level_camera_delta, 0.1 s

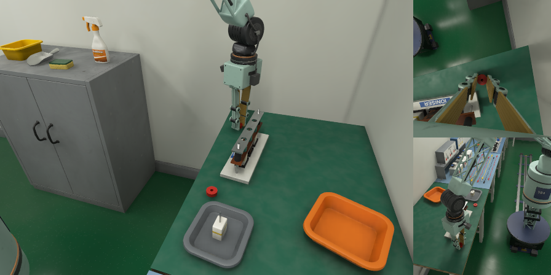R 125 516 875, 0 100 0, 66 0 75, 28. Base. Camera 543, 0 56 83, 100 0 0

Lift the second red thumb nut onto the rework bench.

R500500500500500500472 B500500500
